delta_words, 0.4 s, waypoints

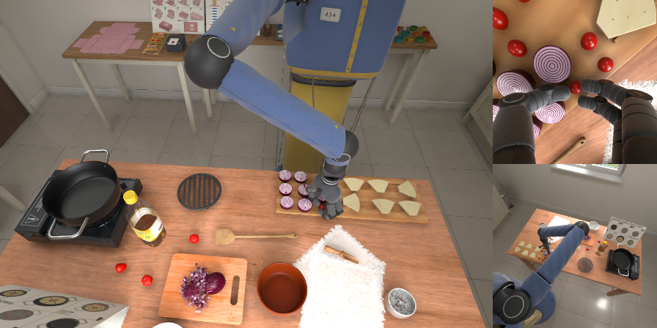R 258 952 568, -1 100 -2, 57 -1 -82, 14, tips 0 -19 158, 15 19 160, -15 16 159. Base. Camera 970, -2 77 64, 100 3 0

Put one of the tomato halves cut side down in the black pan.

R left 10 up 38 away 2 ccw 1 close 3t500502499i500497499m500500500 B500500500
